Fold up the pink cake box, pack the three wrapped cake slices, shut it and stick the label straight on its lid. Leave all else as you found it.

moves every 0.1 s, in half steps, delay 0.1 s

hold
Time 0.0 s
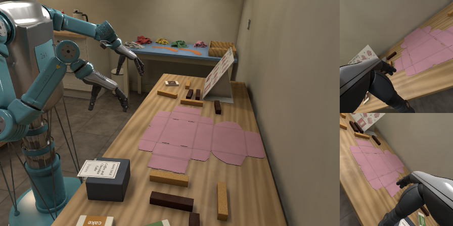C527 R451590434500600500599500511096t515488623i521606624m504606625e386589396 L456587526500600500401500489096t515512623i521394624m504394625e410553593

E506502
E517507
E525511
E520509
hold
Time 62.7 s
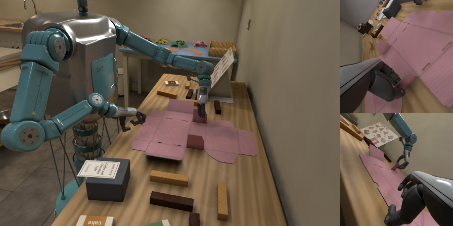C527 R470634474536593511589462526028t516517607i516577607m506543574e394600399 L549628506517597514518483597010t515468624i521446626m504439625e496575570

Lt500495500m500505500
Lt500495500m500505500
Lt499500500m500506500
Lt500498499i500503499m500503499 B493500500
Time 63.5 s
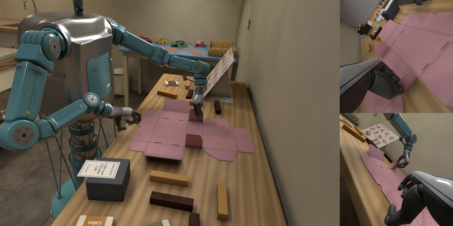C527 R460634477536593511589463526028t516517607i516577607m506543574e381600402 L538628508517598514518483597000t515463624i521449626m504448624e483575572

Li498513495 B461499500
Lt501486495i497514494 B475499500
Lm500502499
hold
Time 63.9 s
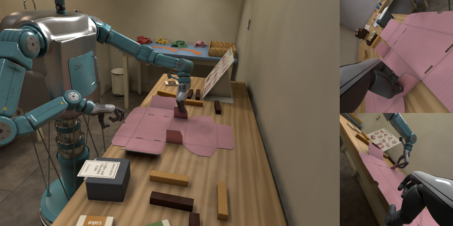C527 R444634480536593511589462526028t516517607i516577607m506543574e369600404 L523628511517597514517483597000t515462624i519449626m504448624e471575575

hold
hold
hold
hold
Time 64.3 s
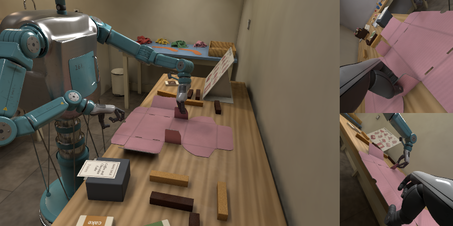C527 R446634480536593511589462526028t516517607i516577607m506543574e370600404 L524628511517597514518483597000t514462624i518450625m504448624e472575575

hold
hold
R502500508 L494500501
R506500515 L490500502
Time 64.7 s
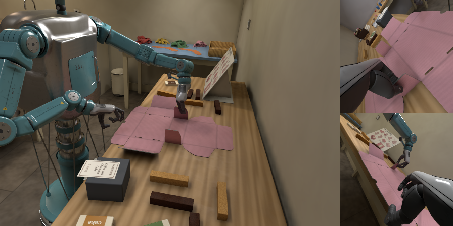C527 R446634480536593511589462526028t516517607i516577607m506543574e370600404 L524628511517597514518483597000t514462624i518450625m504448624e471576575

R509498520 L488500503
R509498519 L488500503
R505500511500502500500 L492500502
L496500501
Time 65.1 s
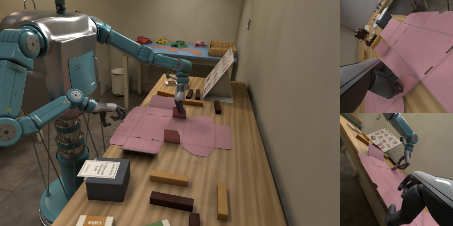C527 R447634484536593511589463526028t516517607i516577607m506543574e372603408 L522628511517597514518483597000t514462624i518449625m504448624e471576577

hold
hold
Lt503490497i501511496
Lt501496499i501503499m500501500
Lt500501500i500499500m500499500
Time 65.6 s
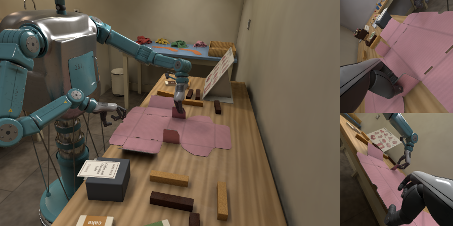C527 R447634484536593510589463525028t516517607i516577607m506543574e372603408 L521628512517597514518483597000t514462624i519449626m504448624e471577577

Lt500501500m500498500
Lt500501500i499497500m500497500
Lt500501499i499495501m500497500
Lt501504499i499490500m500494500
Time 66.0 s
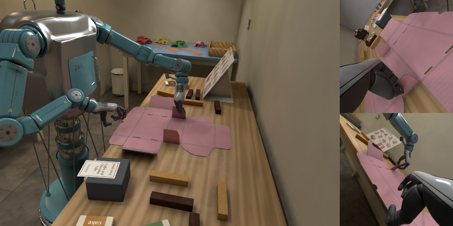C527 R447634484536593510589463525028t516517607i516577607m506543574e372603408 L521628512517597514518483597003t513466625i518450625m504446624e471577577

Lt501511499i500479499m500488501
Lt501516500i502478500m500483502
Lt501518500i502479499m500482501
Lt501518500i502483500m500481500
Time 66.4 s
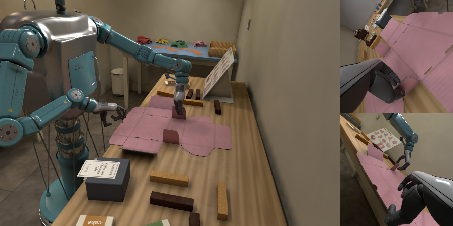C527 R447634484536593510589463525028t516517607i516577607m506543574e372603408 L521628511517597514518483597032t514477624i519430625m504432625e471576577

Lt500518501i501483500m500481500
Lt500518500i501483500m500481500
Lt500518500i501483500m500481500
Lt500516498i501483499m500482500
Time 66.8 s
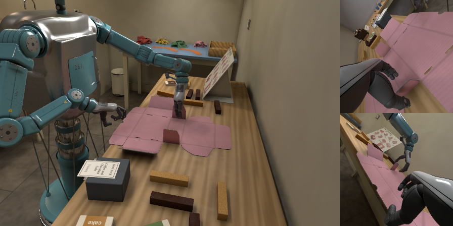C527 R447634484536593510589463525028t516517607i516577607m506543574e372603408 L521628511517597514518483597075t515499625i520409626m504408625e471576577

hold
hold
hold
hold
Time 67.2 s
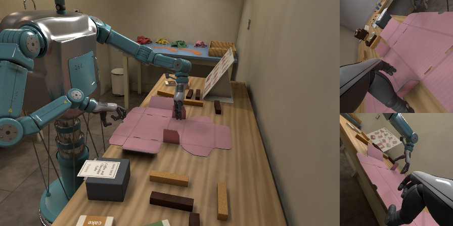C527 R447634484536593510589463525028t516517607i516577607m506543574e372603408 L521628511517597514518483597096t515512623i521394624m504393625e471576577

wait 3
L500498500
L498484500
L498468500
L496462501
L491464498
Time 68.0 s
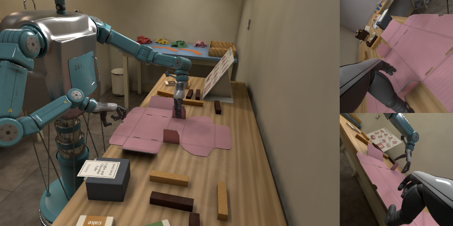C527 R447634484536593510589463525028t516517607i516577607m506543574e372603408 L521624511517597514518483597096t515512623i521394624m504393625e471575579

L475472490495498505500
L456482480491496513500
L438494472488496517500
L426506466486496520500
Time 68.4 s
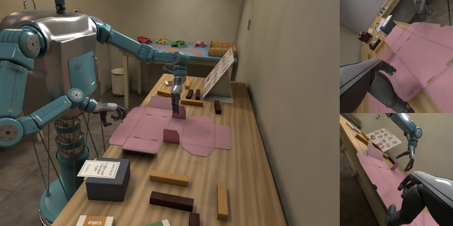C527 R447634484536593510589463525028t516517607i516577607m506543574e372603408 L514619508512599510517488598096t515512623i521394624m504393625e470576581

L424526467490496517500
L430542472493496512500
L446548480
L465544490
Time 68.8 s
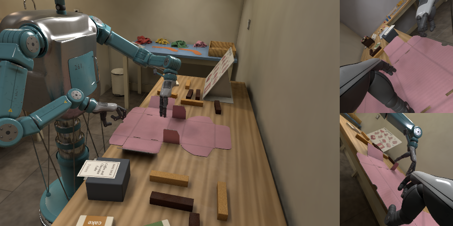C527 R447634484536593510589463525028t516517607i516577607m506543574e372603408 L498625502501600503515497599096t515512623i521394624m504393625e465584583

L483526496498500500500
L493510497
hold
L500500500
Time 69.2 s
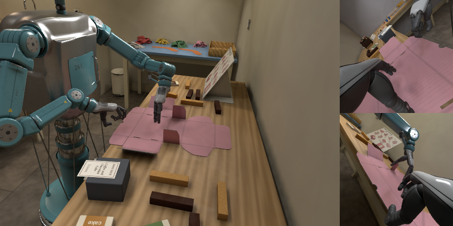C527 R447634484536593510589463525028t516517607i516577607m506543574e372603408 L495630501501600502515497599096t515512623i521394624m504393625e464586583

hold
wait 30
R504514493500498500500 L500522500
R507530488500496500500 L498544500500502500500
R508540490 L498546500
